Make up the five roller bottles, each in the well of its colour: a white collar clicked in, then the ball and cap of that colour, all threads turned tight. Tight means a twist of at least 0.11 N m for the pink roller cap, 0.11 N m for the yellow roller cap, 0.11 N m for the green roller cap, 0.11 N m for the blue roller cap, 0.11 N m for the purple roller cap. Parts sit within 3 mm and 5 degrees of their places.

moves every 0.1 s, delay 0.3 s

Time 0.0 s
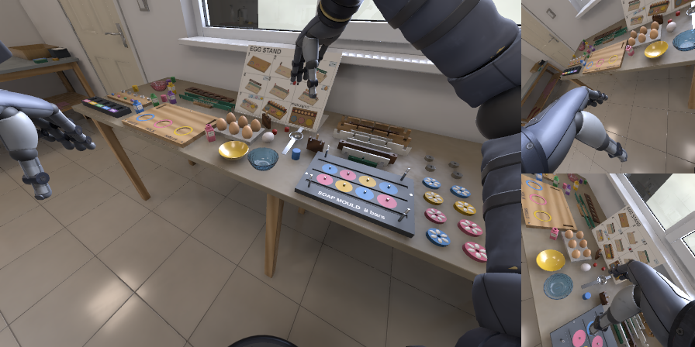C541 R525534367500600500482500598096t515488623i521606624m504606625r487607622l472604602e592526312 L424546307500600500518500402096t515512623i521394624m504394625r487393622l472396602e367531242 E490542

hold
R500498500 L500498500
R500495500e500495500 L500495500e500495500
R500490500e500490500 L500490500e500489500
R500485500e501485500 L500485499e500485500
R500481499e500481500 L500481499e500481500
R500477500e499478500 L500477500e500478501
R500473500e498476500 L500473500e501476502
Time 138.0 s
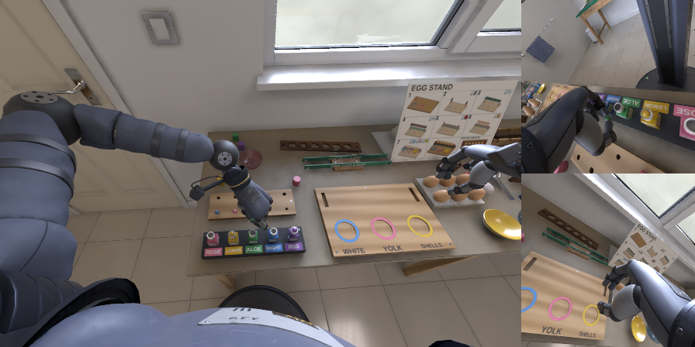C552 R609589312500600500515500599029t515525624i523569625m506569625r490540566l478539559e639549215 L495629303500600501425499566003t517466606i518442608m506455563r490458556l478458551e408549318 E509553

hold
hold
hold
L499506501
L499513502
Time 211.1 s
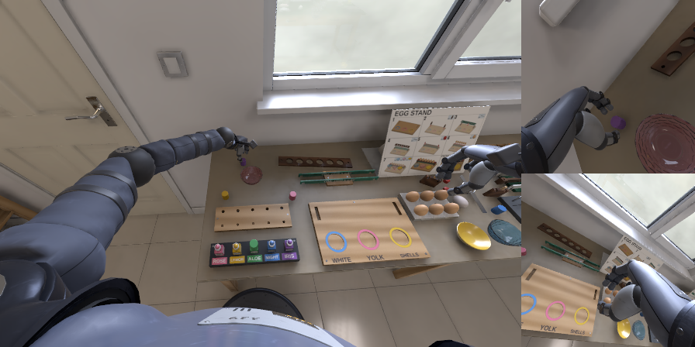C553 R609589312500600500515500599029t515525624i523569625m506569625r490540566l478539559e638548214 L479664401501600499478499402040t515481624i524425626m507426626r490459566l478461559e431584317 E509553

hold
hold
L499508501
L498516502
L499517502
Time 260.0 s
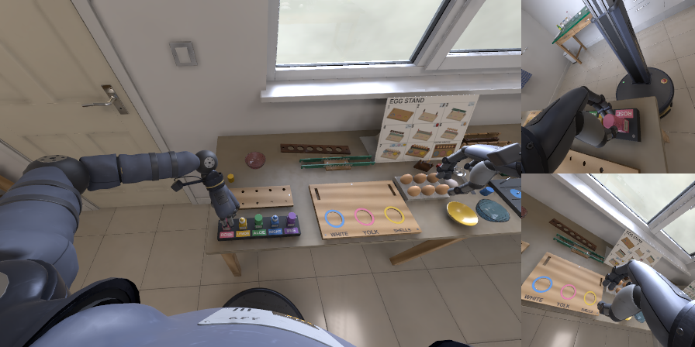C552 R609589312500600500515500599029t515525624i523569625m506569625r490540566l478539559e639548214 L468656319498600500466499594019t515472624i523438625m506437625r490457556l478459551e404578310 E509553

L500501500500559501500e532492515
L500501500500553500500
L501501500500532500500
L501501500500512500500
hold
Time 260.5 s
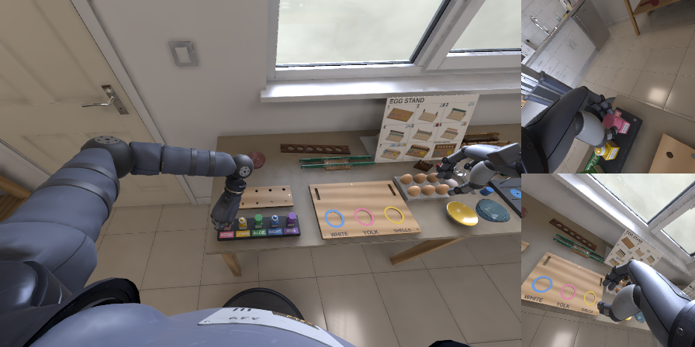C552 R609589312500600500515500599029t515525624i523569625m506569625r490540566l478539559e639548215 L468656319499600502567500574019t515472624i523438625m506437625r490457556l478459551e422574319 E509553

hold
L501500500t500486496i499508498m501506498
L501499499t500496499i500502499m500502499
Lt500501500i500499500m500499500
L500498500500496500500t500502500i500498500m499498500
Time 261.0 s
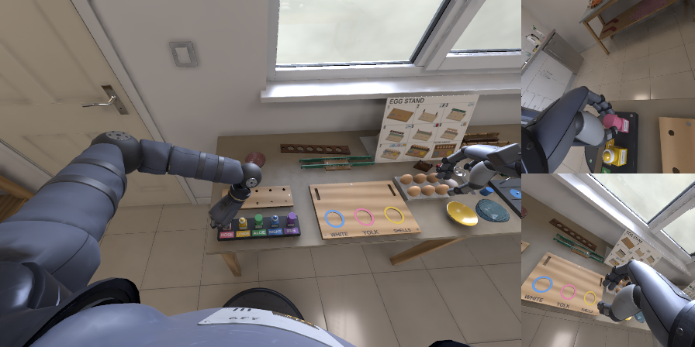C552 R609589312500600500515500599029t515525624i523569625m506569625r490540566l478539559e639548215 L468656319499600502580500560019t515472624i523438625m506437625r490457556l478459551e424574320 E509553

L500498500500477500500t500503500i500497500m500497500
L500498500500457500500t500504500i500495500m500495500e482504493
L499499500500447500500i500494500r500501502l501502503
L499500500500445500500t500502500m500496500r500502506l501502505e470504486
L499501500500446500500r500502504l500501504
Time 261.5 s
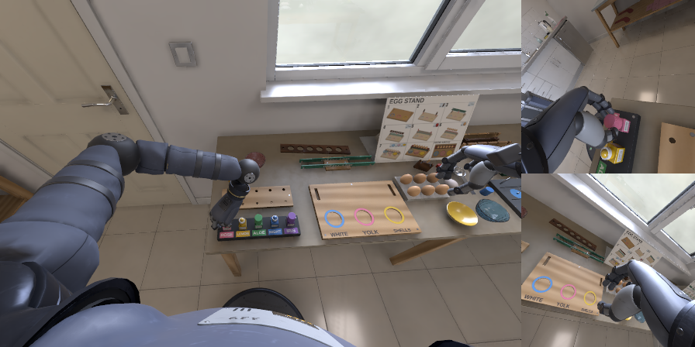C552 R609589312500600500515500599029t515525624i523569625m506569625r490540566l478539559e638548214 L468656319498600502555500583027t514476624i523434625m506433625r490457556l478459551e419575318 E509553

L500500500500446499500m501499500r500502506l500501502
L500500500500446499500r500501505l500500502e460499476
L499500500500445500500
L499500500500445500500
L499500500501447499500r500500501l500500502e464492470
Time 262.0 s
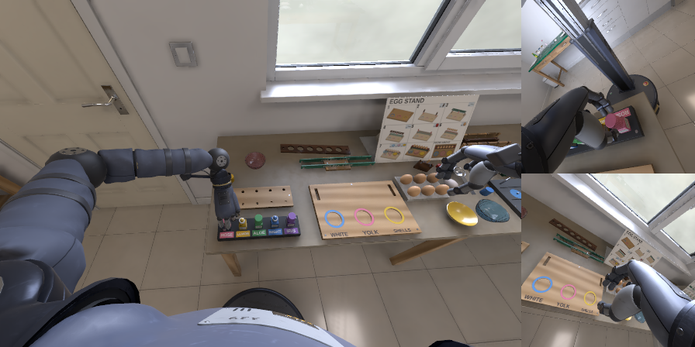C552 R609589312500600500515500599029t515525624i523569625m506569625r490540566l478539559e639548214 L469656319497600499456500590033t514478624i523429625m506429625r491460563l478461556e401576308 E509553

L500500499501451499500
L500500499501456500500
L500501499501460500500l501500501
L501500499500463499500l501500501e486499481
L501500498500466499500e488510477
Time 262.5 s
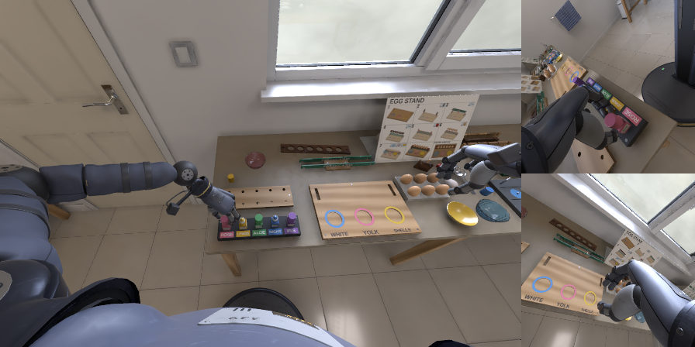C552 R610589312500600500515500599029t515525624i523569625m506569625r490540566l478539559e639548215 L468656319498600498401499515033t514478624i523429625m507429625r490460566l478461558e384572294 E509553

L500500498500467500500e490520473
L500500499500465500500e494528470
L500500501500462500500
L500500501501460501500
L500501502501455501500
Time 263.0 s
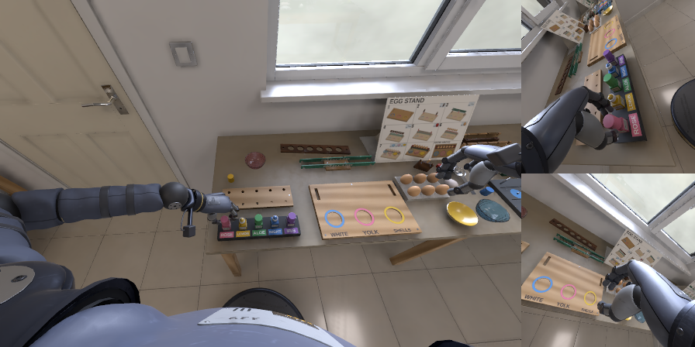C552 R609589312500600500515500599029t515525624i523569625m506569625r490540566l478539559e639548214 L469656319501600497413499451033t514478624i523429625m507429625r490460566l479461559e378579280 E509553

L500501502501454500500
L500500501501471500500
L500500500501490500500
hold
hold
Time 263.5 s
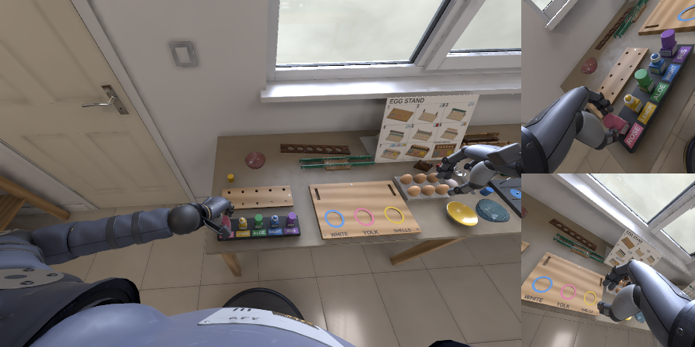C552 R609589312500600500515500599029t515525624i523569625m506569625r490540566l478539559e639548215 L468656319502600499467500406033t514478624i523429625m507429625r490460566l479461559e382595272 E509553

hold
hold
Lt501496500i500505500m500504500
hold
Lm500504500
Lt500497500i500505500m500504500
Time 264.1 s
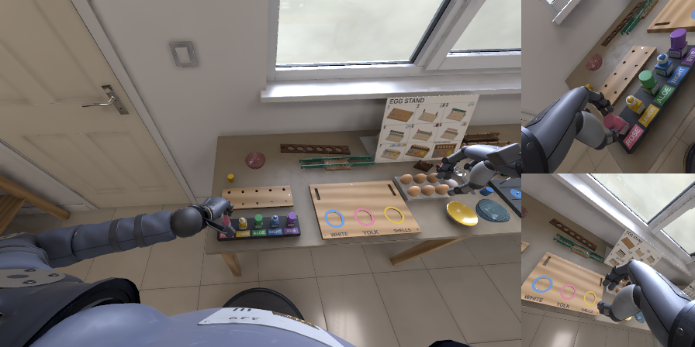C552 R609589312500600500515500599029t515525624i523569625m506569625r490540566l478539559e639548214 L468656319502600500468500405032t514477624i523430625m507430625r490460566l479461559e383595272 E509553

Li500505500m500504500
Lt500497500m500504500
Lt500499500i500501500m499500500
Lt501491498i500503499m499503499r500500499l500500499
Lt502483495i499507497m499507497r500500497l500500497
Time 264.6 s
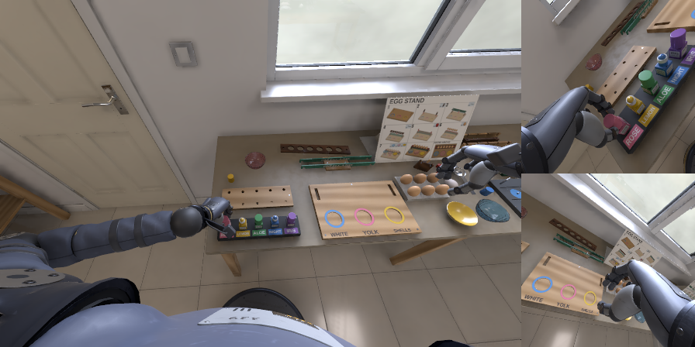C552 R609589312500600500515500599029t515525624i523569625m506569625r490540566l478539559e639548214 L469656319502600500468500405022t515474624i523437626m507436625r490460566l479461559e383595272 E509553

Lt502479493i499510496m500509496
L500501500499514501500t502481494m500509496r500500497
L500501499499536501500t501481494i498511497m500510496r500500497l501499498
L500500500500545500500l501499498
L499501500500541499500m500509497r499500497l500499498
L499501500499537499500r499500497l500500498
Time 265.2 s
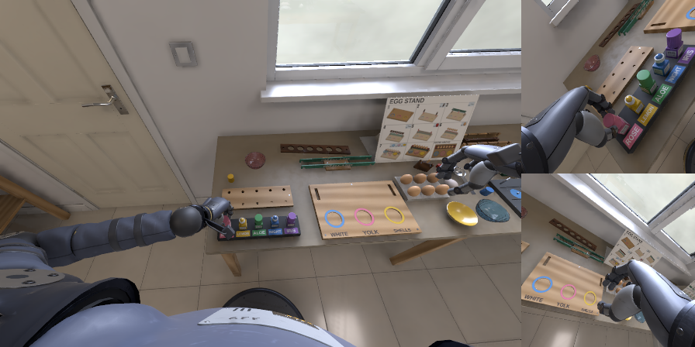C552 R609589312500600500515500599029t515525624i523569625m506569625r490540566l478539559e639548215 L469657319501600498453499412019t516471624i524438625m506437624r491460562l479461556e380590274 E509553

L500500500499535499500
L500501500500534500500r500499498l500499498e506477527
L500501500500534500500e509479529
L499501501500534500500
L500500501500538500500r500499499l500499499
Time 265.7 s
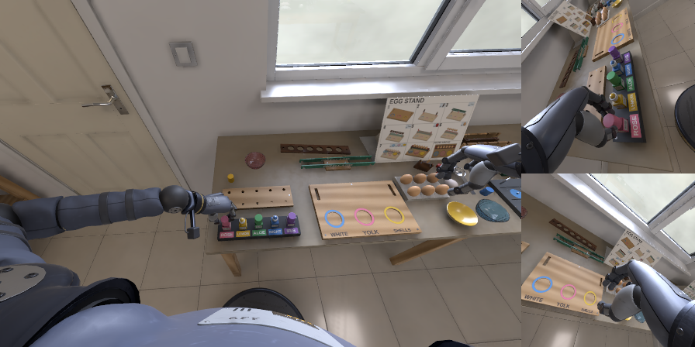C552 R609589312500600500515500599029t515525624i523569625m506569625r490540566l478539559e639548215 L468657319500600498406499466019t515471624i523438625m506437625r490460558l479460553e379576285 E509553

L500501500499543500500
L500501500499548500500
L501501500500552500500r500499499e532508529
L501501500500555500500
L501501500499557500500
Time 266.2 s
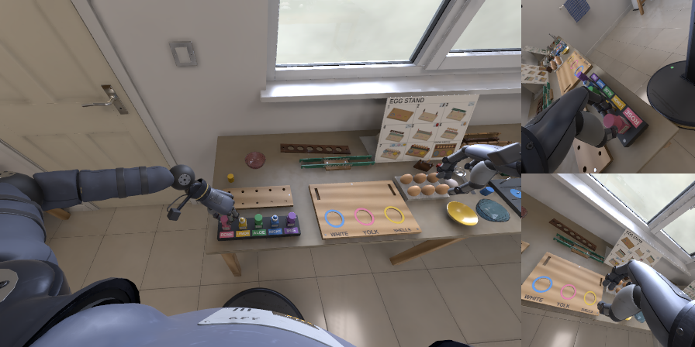C552 R609589312500600500515500599029t515525624i523569625m506569625r490540566l478539559e639548215 L468656319499600498407499537019t515471624i523438625m506437625r490458557l478458551e388576297 E509553

L500501500499557501500e542502529
L500501500500557501500
L500501500501557501500
L501501499500557501500e536496518
L501500499500557501500
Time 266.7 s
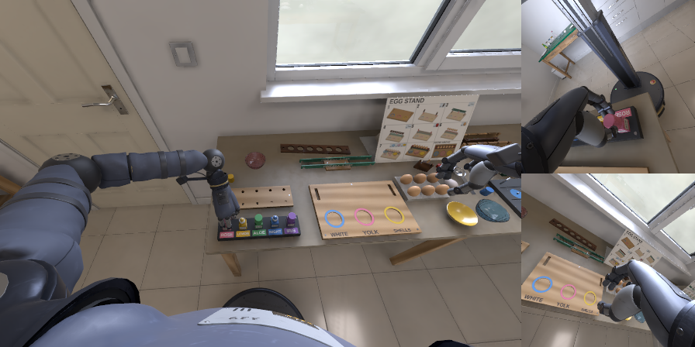C552 R609589312500600500515500599029t515525624i523569625m506569625r490540566l478539559e639548214 L468656319498600500485500599019t515471624i523438625m506437625r490458556l478458551e409578312 E509553

L501500500500557500500
L501501500500546500500
L501500500501524500500
L501500500501507500500
L500501500
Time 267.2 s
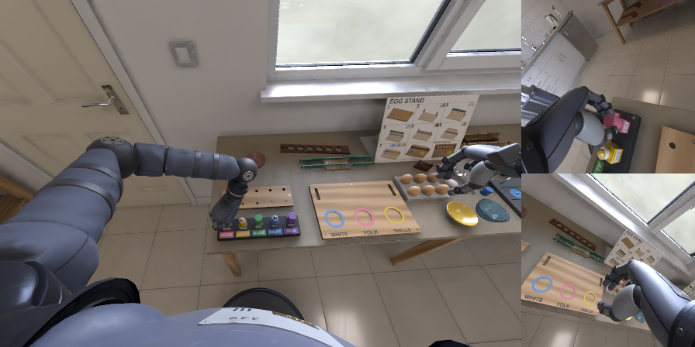C552 R609589312500600500515500599029t515525624i523569625m506569625r490540566l478539559e639548214 L468656319499600501578500562019t515471624i523438625m506437625r490458556l478458551e423575319 E509553

hold
hold
L501500500t500484495i499509497m500507497
L501499500t500494499i500503499m500503499
L500498500t500501500i500499500m500499500
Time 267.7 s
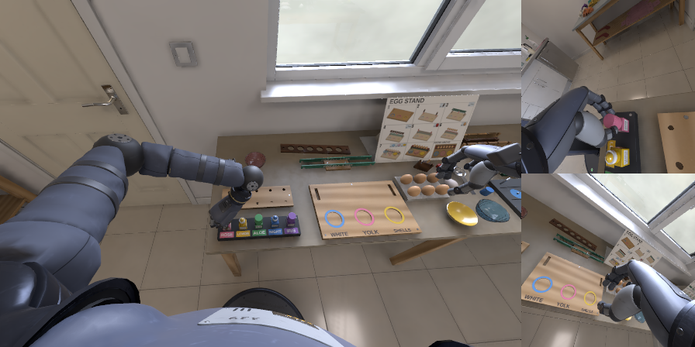C552 R609589312500600500515500599029t515525624i523569625m506569625r490540566l478539559e639548214 L468657319499600502585500552019t515471624i523438625m506437625r490458556l478458551e424575319 E509553

L500498500500497500500t500502500i499498500m500498500
L500498500500477500500t500503500i499497500m500497500e493500498
L500498499500455500500t500504500i500496500m500496500
L499499500500445500500t500504500i500494500m500495500r500502503l500501501
L499501500500444500500t500502500r500502506l501503503e471506486
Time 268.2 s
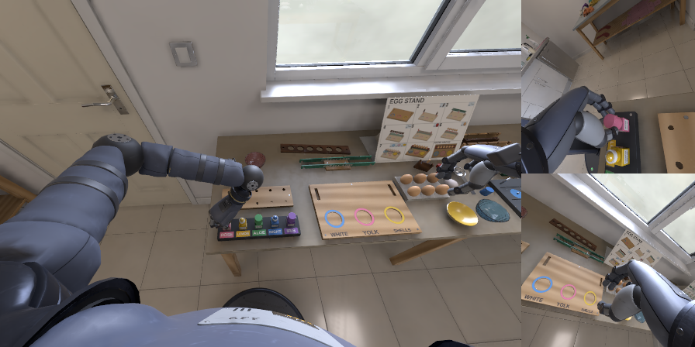C552 R609589312500600500515500599029t515525624i523569625m506569625r490540566l478539559e639548214 L469656319499600502582500557024t515474624i523436625m506435625r490458556l478458551e422575319 E509553

L499501500500444500500i500497500r500500505l501503505
L499500500500444500500r500500503l501501505
L500500500500444500500r500500502l500500504e460500476
L500500500501444499500r500500502l500500503
L499500500501444499500r500500502
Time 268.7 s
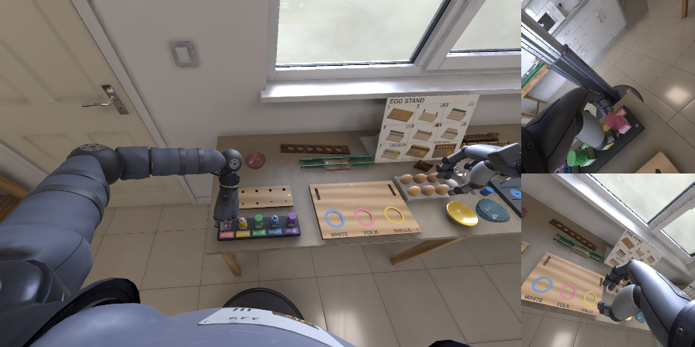C552 R609589312500600500515500599029t515525624i523569625m506569625r490540566l478539559e639548214 L469656319497600500492500600033t515477624i523429625m506429625r490459561l479461555e406579310 E509553

L499501499500445500500r500500502e463492469
L500501499500449500500r500500502l500500501
L500500500501453499500
L500500499501458500500
L500500498501463500500
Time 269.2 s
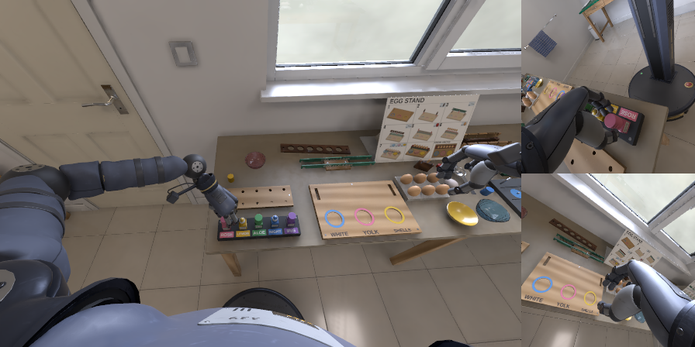C552 R610589312500600500515500599029t515525624i523569625m506569625r490540566l478539559e639548214 L469656319498600497410499543033t515477624i523429625m506429625r490459564l479461559e387576295 E509553

L501500499501465499500r500501501e488509477
L501500499500466499500e490521471
L500500499500464500500e494528468
L499500500500463500500
L499501500500460500500
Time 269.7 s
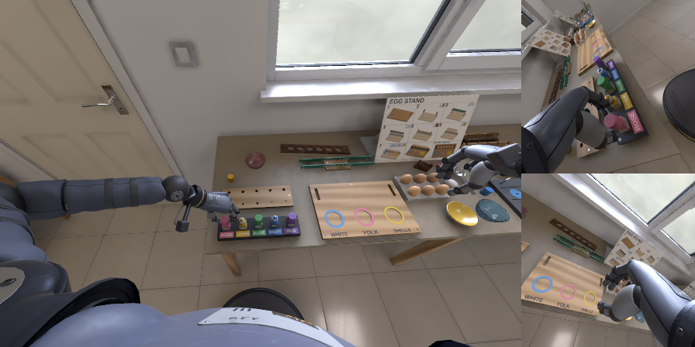C552 R609589312500600500515500599029t515525624i523569625m506569625r490540566l478539559e639548214 L469656319500600498405499470033t515477624i523429625m506429625r490460566l478461559e378578283 E509553

L500501501501454501500
L501501501501453501500
L500500501501470500500
hold
hold
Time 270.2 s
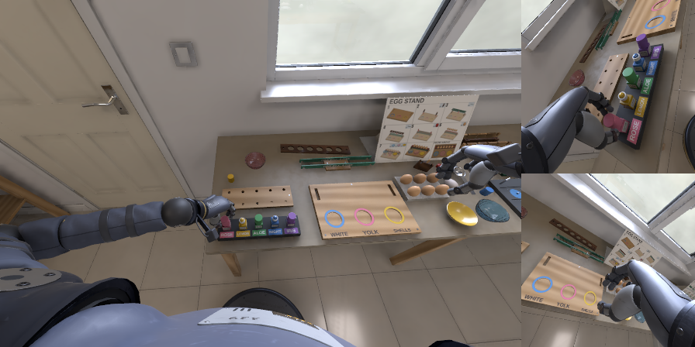C552 R609589312500600500515500599029t515525624i523569625m506569625r490540566l478539559e639548214 L469657319502600498452499412033t515477624i523429625m506429625r490460566l478461559e382595270 E509553

hold
hold
Li500501500
Lt500496500i500505500m500505500
hold
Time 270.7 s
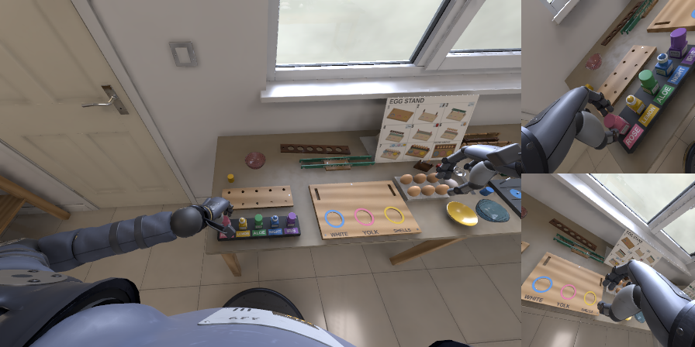C552 R609589312500600500515500599029t515525624i523569625m506569625r490540566l478539559e639548214 L468657319502600499468500405033t515477624i523429625m506429625r490460566l478461559e383597270 E509553

Li500505500
Lt500497500i500505500m500505500
Lt500497500i500505500m500505500
Lt500501500i500506500m500505500
Lt500496499i500503499m500501499
Lt501487497i499505498m500504498r500500498l501500498
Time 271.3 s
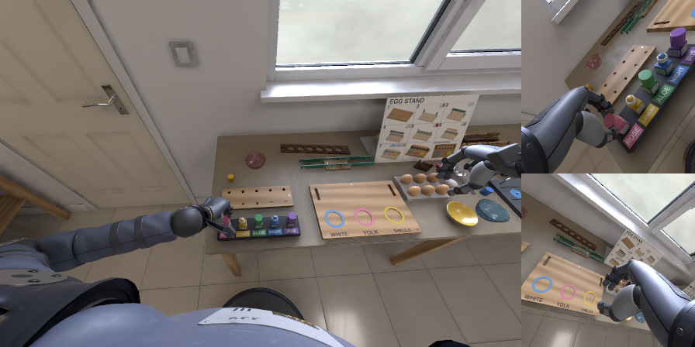C552 R609589312500600500515500599029t515525624i523569625m506569625r490540566l478539559e639548214 L468657319502600499468500405023t515474624i524436626m506435625r490460566l478461559e383597270 E509553

Lt502477494i499507497m500506497r500500497
Lt502478494i498509497m500508497l501500497
L500500500500514500500t502479493i498511496m499510496r500500497
L501501500500536500500i498512496r500500497l500500497
L500501500500546500500m499511496r500500497
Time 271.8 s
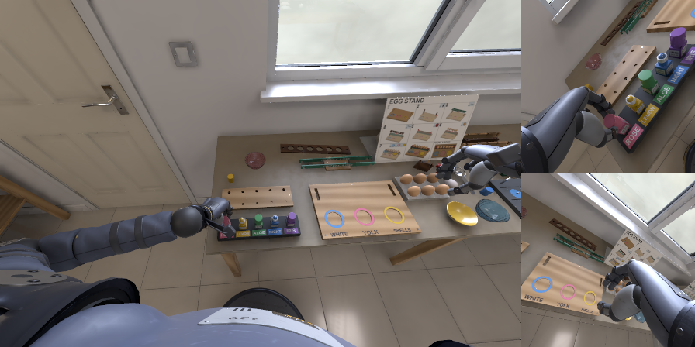C552 R609589312500600500515500599029t515525624i523569625m506569625r490540566l478539559e639548214 L468657319502600499468500405019t515472624i524437625m506437625r490460564l479461558e383597270 E509553

L499501500499542500500t502480494r500500497l500500498
L500501500499537500500m500510496r500500497l500499498
L500500500500535499500
L500500500500534499500
L500501500500534500500t501479493r499499498l500499498
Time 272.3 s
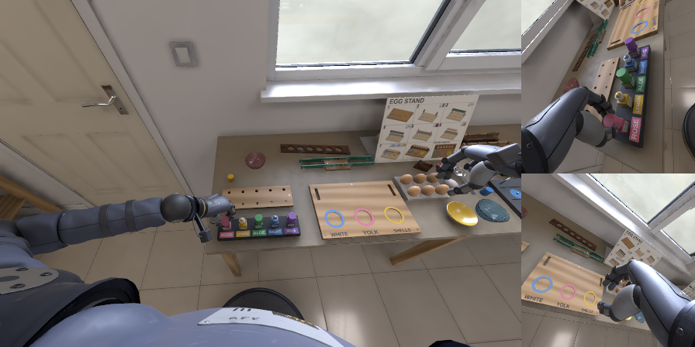C552 R610589312500600500515500599029t515525624i523569625m506569625r490540566l478539559e639548214 L469657319500600498417499444019t516471624i524438625m505438625r491460560l479461554e378583278 E509553

L500501500500535500500
L500500500499540500500
L500500500499545500500r500498499l500499499
L500501500500549499500e527508528
L500501500500554499500
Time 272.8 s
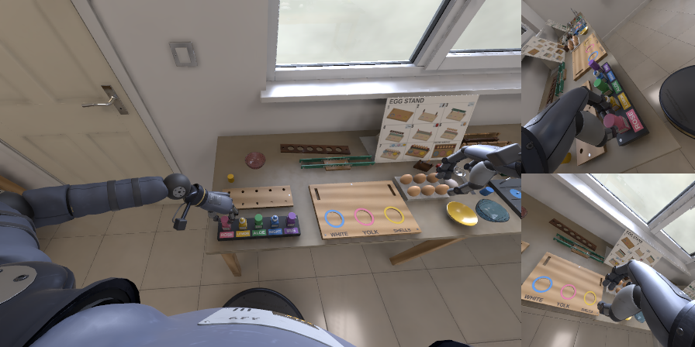C552 R609589312500600500515500599029t515525624i523569625m506569625r490540566l478539559e639548215 L468657319499600498400499506019t516472624i524438625m506438625r490460557l478459552e383580289 E509553

L500500500500556500500
L501500499500556501500e541504532
L501501500500557501500
L500500500500557501500e540495528
L500500500500557500500t499479493r500499499
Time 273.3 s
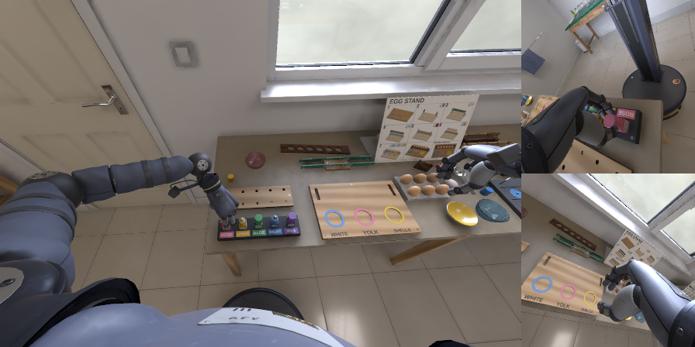C552 R609589312500600500515500599029t515525624i523569625m506569625r490540566l478539559e639548214 L468657319499600499449500586019t516472624i524438625m506438625r490458556l478458551e400583305 E509553

L500501500500557500500e533495518
L501501499501557501500
L501500500501556501500e526486515
L501500500500542500500e520481514
L500500500500519500500
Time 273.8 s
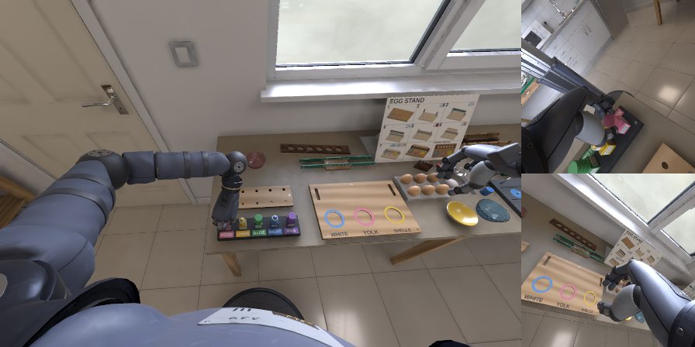C552 R609589312500600500515500599029t515525624i523569625m506569625r490540566l478539559e639548214 L468657319499600501551500586019t515471624i524438625m506438625r490457556l478458551e419580316 E509553

L500500499
hold
Lt501480494i498511497
Lt500490498i499505499m500504499
L501499500t500501500i500499500m500499500
